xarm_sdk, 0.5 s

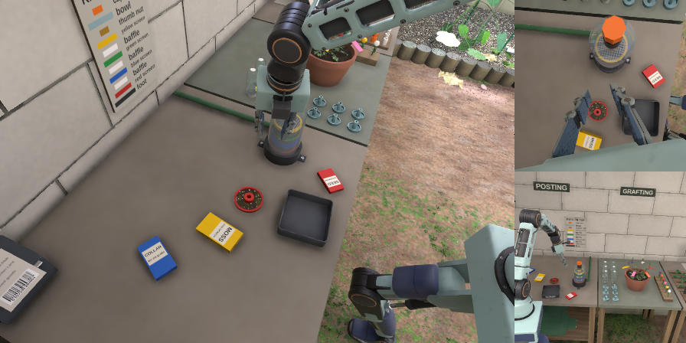R 550 -213 180, 7 -27 -96, -96 -28 0, 44. Base. Camera 468 301 666, 13 -62 -78, -95 -30 8
arm.set_servo_cartesian([550.1, -213.2, 180.1, 179.8, -16.2, -73.8])
arm.set_gripper_position(273)
base.move(0.0, 0.0, 0.0)

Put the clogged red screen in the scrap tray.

arm.set_servo_cartesian([561.9, -148.6, 131.6, 180.0, -24.8, -29.0])
arm.set_gripper_position(236)
base.move(-0.1, 0.1, 0.0)
